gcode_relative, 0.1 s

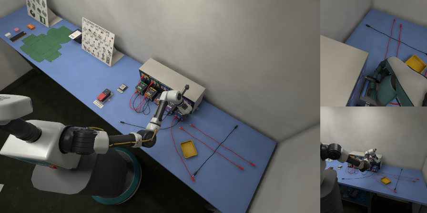R 438 -648 119, 42 2 -91, -52 -81 -26, 1, tips 18 34 106, 19 56 108, 6 45 62, -10 43 56, -22 42 50. Base. Camera -170 -564 1207, 48 8 -87, 13 -99 -3

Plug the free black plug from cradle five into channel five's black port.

G91 G1 X0.9 Y-0.5 Z0.3 A0.0 B0.0 C0.0 S0.0
